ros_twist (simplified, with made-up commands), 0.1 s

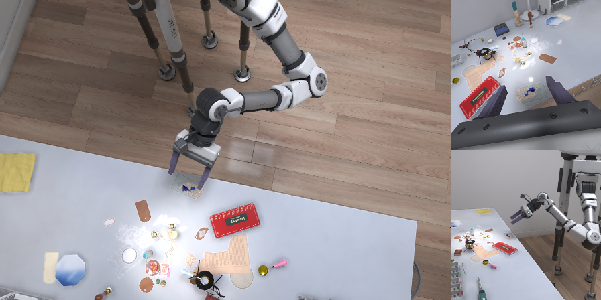R 507 -393 108, 33 -73 -60, -91 -41 0, 80. Camera 635 -348 893, -15 11 -98, 63 77 -1

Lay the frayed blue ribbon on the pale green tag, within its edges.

finished: true
